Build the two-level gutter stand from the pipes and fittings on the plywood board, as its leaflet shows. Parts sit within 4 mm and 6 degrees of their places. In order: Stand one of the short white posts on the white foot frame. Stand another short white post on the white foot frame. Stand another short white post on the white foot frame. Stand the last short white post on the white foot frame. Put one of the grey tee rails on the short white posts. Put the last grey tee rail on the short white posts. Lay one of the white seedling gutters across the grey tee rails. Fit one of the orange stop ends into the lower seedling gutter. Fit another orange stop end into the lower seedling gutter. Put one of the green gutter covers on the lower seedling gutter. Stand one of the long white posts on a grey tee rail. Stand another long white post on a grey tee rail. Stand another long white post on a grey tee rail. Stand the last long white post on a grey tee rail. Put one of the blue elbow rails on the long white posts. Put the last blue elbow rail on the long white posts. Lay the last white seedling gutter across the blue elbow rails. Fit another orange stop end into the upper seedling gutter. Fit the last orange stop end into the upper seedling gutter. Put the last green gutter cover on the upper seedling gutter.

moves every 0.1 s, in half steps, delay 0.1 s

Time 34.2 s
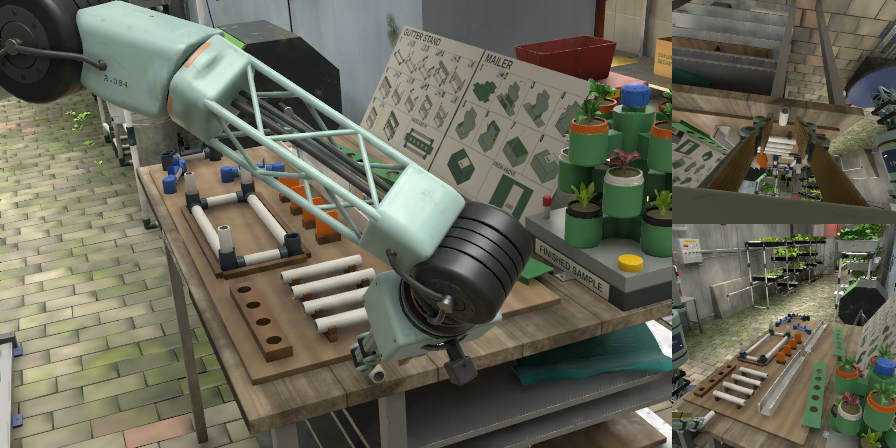C523 R505645471477570567405500468041e426534456

R493522525498500500500
R491528529
R493528527
R494522521
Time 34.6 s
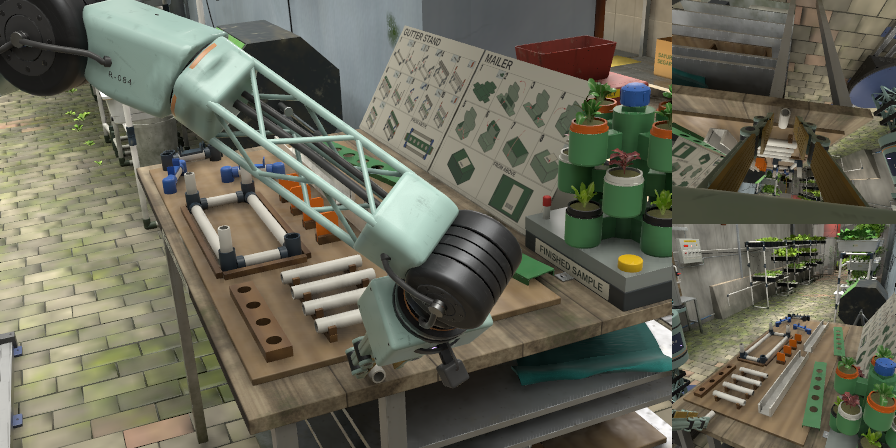C523 R503650477477571567405500468041e427532458

R495514515
R497510510
hold
hold
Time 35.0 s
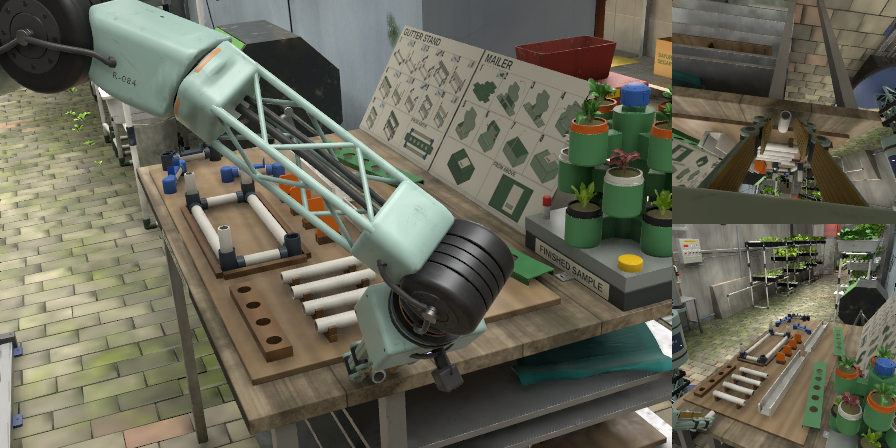C523 R502653480477571567405500468041e427532460

hold
R500500500500500500460
R500500500500500500460
R500500500500500500460
R500500500500500500467
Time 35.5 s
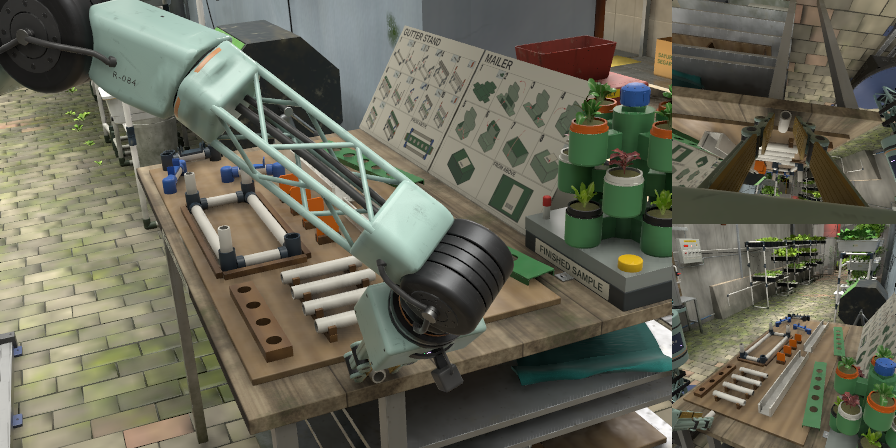C523 R502653479477571567405500468033e427532460

hold
hold
R500494500
R500482500
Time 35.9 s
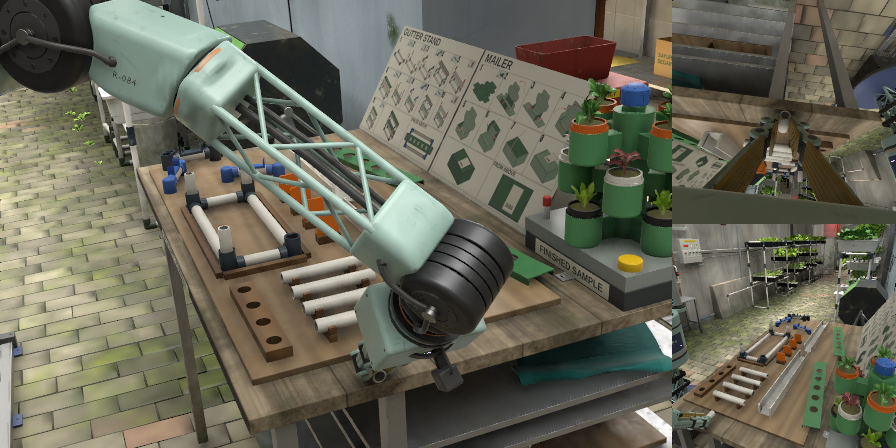C523 R502653479477571567405500468020e427532460

R499462506
R495442515496502498500
R491436527490504497500
R486444542481506494500
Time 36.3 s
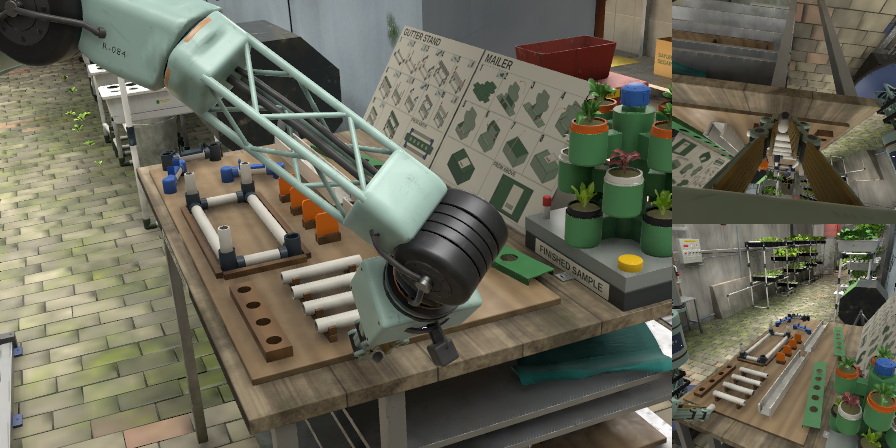C523 R502644482479572566405500469020e425525461

R485456552473506493500
R482462558467508493500
R480466562465508494500
R479470569463510494500
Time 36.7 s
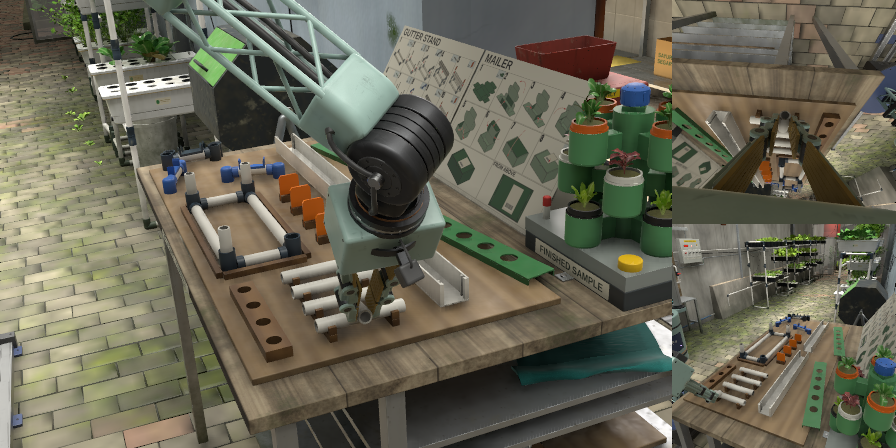C523 R498635493487584553403501475020e417500474

R479474573461510494500
R478476575461510494500
R478478575461510494500
R480482575463510496500
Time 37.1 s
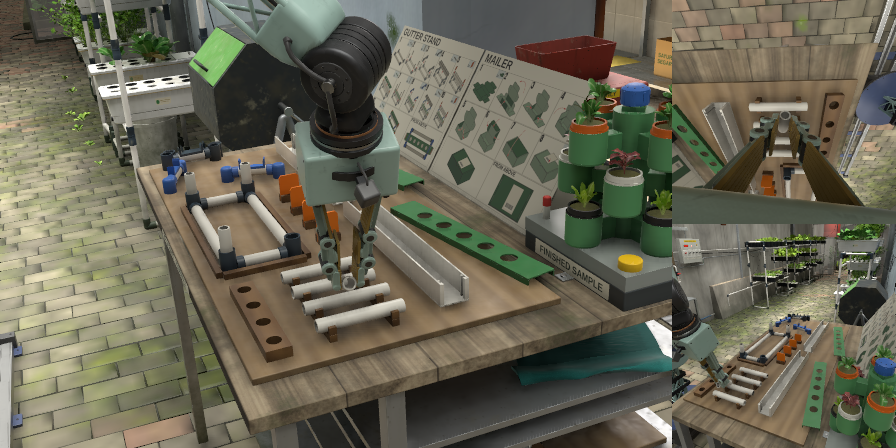C523 R493630508496595530401501483020e407478494

R478484575464510498500
R478488575462510498500
R476488577462510500500
R478490577462512500500
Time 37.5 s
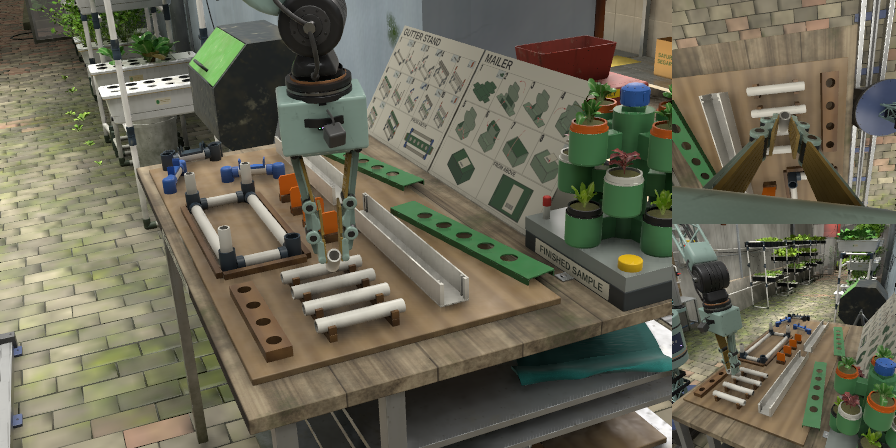C523 R488627524500600504400501491020e399467515

R480492577464512500500
R476492577462512500500
R476494575462510502500
R478496575462512502500
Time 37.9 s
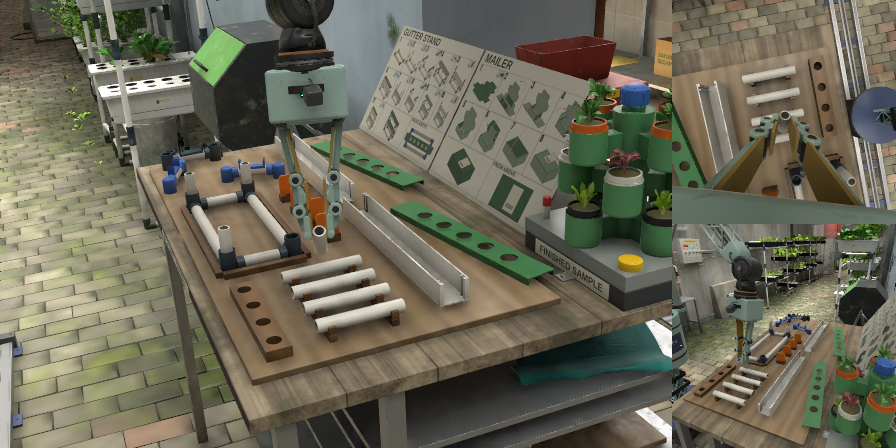C523 R483625540501598478400501500020e395465537

R478498575462512504500
R478498575462512504500
R476500577462512504500
R476502577462512506500
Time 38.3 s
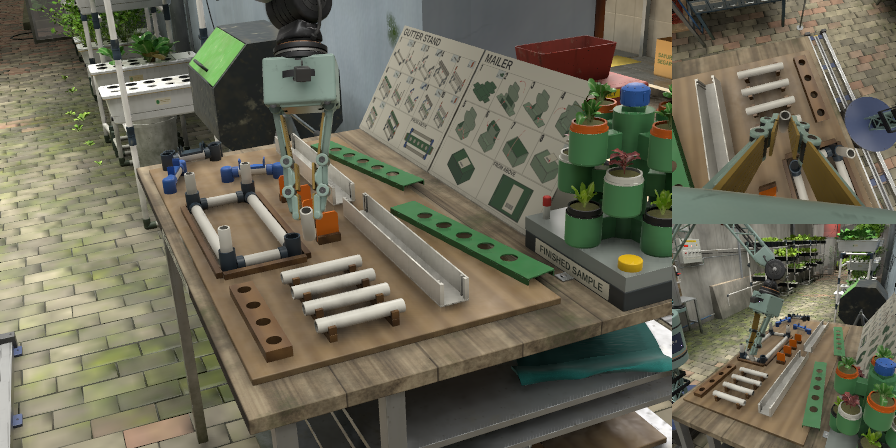C523 R478624556497589454400501508020e396472559

R476506577462512506500
R476510575467512508500
R475512571471508507500
R480520556482506504500
